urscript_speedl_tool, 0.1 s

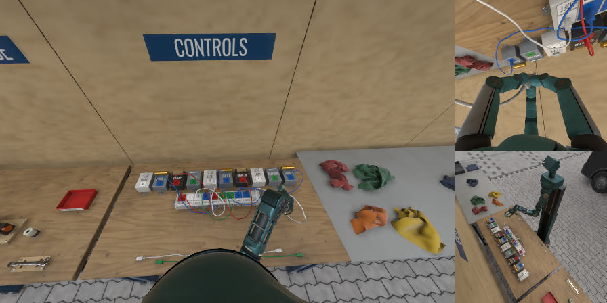R 251 681 381, 20 63 75, -65 -48 58, 6, tips 0 -13 151, 5 3 148, -13 8 151. Base. Camera 876, 0 72 70, 100 0 0

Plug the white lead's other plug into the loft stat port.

speedl(in_tool([-0.008, 0.092, 0.058, -0.11, 0.31, -1.04]), a=5)
rq_move(255)
set_thumb([0.000, 0.000, 0.000])
set_index([0.000, 0.000, 0.000])
set_middle([0.000, 0.000, 0.000])
set_base([0.000, 0.000, 0.00])
